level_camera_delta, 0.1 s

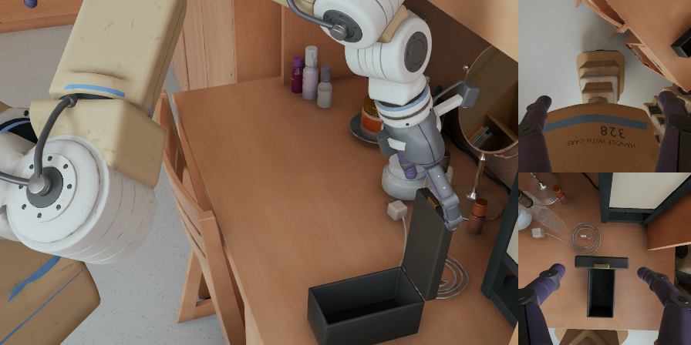R 212 479 579, 36 93 11, 28 0 -96, 88, tips 0 -56 146, 0 49 147. L -236 268 701, 0 100 0, 88 0 -48, 126, tips 0 75 146, 0 -74 147. Camera 720, -1 60 80, 100 2 0

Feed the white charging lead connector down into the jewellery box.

R496490498500500500504t500502500i500505500 L500500500
